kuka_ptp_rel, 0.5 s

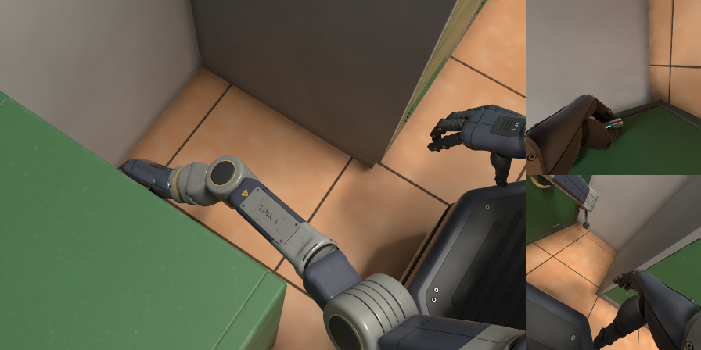R joints -6 -34 -26 140 -29 -73 23, 272 -117 298, 0 0 -100, 100 0 0, 96, tips 15 -12 123, 21 106 124, 4 106 125, -13 107 122, -28 104 102. L joints -4 45 -26 24 -56 -37 25, 721 232 183, 32 78 -54, -92 39 1, 0, tips 16 -46 121, 22 -51 125, 5 -42 121, -8 -30 109, -27 -52 108. Torso joints 14. Camera 333 372 1187, 20 -30 -93, -83 -56 0

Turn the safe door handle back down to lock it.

R: PTP_REL {A1 -0.02, A2 -0.04, A3 0.00, A4 -0.01, A5 -0.02, A6 0.05, A7 0.02}
L: PTP_REL {A1 -0.32, A2 1.02, A3 -0.15, A4 -1.74, A5 -0.33, A6 0.47, A7 0.94}
L: GRIP(0.4)
